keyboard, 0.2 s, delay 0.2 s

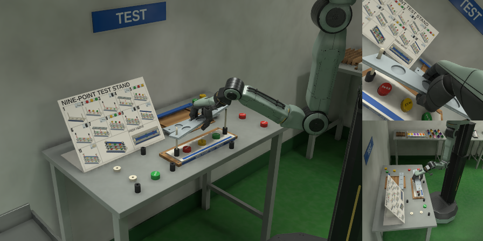R 87 756 1552, -8 99 14, -68 -16 71, 17, tips 20 40 146, 30 80 149, 8 72 147, -14 52 68. Base. Camera 863, 0 43 90, 100 0 0

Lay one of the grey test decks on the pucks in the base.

> d1 r3 j1 x16
